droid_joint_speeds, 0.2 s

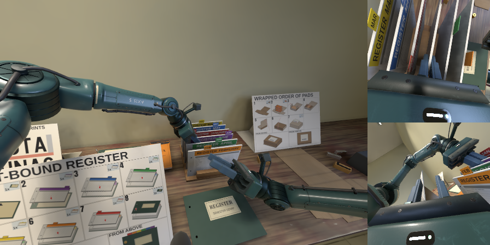R joints 70 66 -112 122 52 52 -145, 364 -95 199, 28 87 41, 90 -10 -42, 34. L joints 111 12 -123 82 -41 37 -38, 519 -70 140, 8 -56 -82, -99 -14 0, 5. Torso joints 342. Base. Camera 119 -2 491, 84 -2 -54, -2 -100 0

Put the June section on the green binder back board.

[0.00, 0.00, 0.00, 0.00, 0.00, 0.00, 0.00, 0.69, 0.09, 0.02, 0.05, 0.00, 0.03, 0.10, 0.03, 1.00, 0.000, 0.000, 0.000, 0.00]
